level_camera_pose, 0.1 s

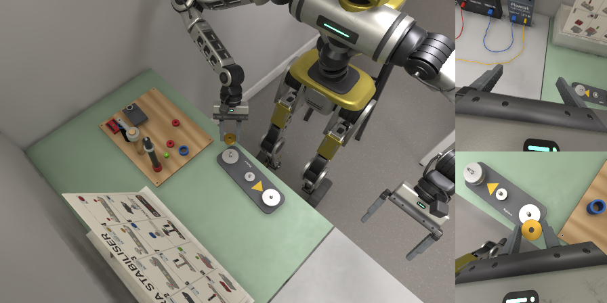R 14 937 576, -2 85 -52, -100 0 3, 40. L 376 758 200, -49 72 -49, -70 2 72, 110. Base. Camera 1004, 1 87 49, 100 -1 0
R503734394498585448400500503040 L594690300451572451430502572110 B500500500

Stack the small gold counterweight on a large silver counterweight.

R504736393498585448400500503030
